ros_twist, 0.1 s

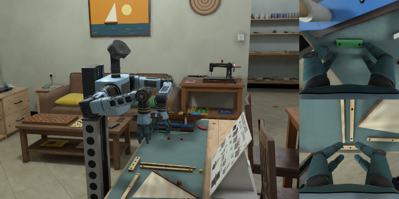R 370 -549 159, 0 0 -100, 1 -100 0, 26, tips 19 -21 131, 19 21 131, -19 21 131, -19 -21 131. L 362 -40 28, 0 0 -100, 95 -32 0, 71, tips 19 43 131, 19 -44 131, -19 -44 131, -19 43 131. Base. Camera 702 -1929 687, -21 95 -23, 98 21 -2

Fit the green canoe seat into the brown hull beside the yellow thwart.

right_twist: {linear: {x: 0.000, y: 0.000, z: 0.000}, angular: {x: 0.00, y: 0.00, z: 0.00}}
right_gripper: {position: 0.026}
right_thumb: {thumb_x: 0.000, thumb_y: 0.000, thumb_z: 0.000}
right_index: {index_x: 0.000, index_y: 0.000, index_z: 0.000}
right_middle: {middle_x: 0.000, middle_y: 0.000, middle_z: 0.000}
right_ring: {ring_x: 0.000, ring_y: 0.000, ring_z: 0.000}
left_twist: {linear: {x: 0.000, y: 0.000, z: 0.000}, angular: {x: 0.00, y: 0.00, z: 0.00}}
left_gripper: {position: 0.071}
left_thumb: {thumb_x: 0.000, thumb_y: 0.000, thumb_z: 0.000}
left_index: {index_x: 0.000, index_y: 0.000, index_z: 0.000}
left_middle: {middle_x: 0.000, middle_y: 0.000, middle_z: 0.000}
left_ring: {ring_x: 0.000, ring_y: 0.000, ring_z: 0.000}
cmd_vel: {linear: {x: 0.000, y: 0.000}, angular: {z: 0.00}}
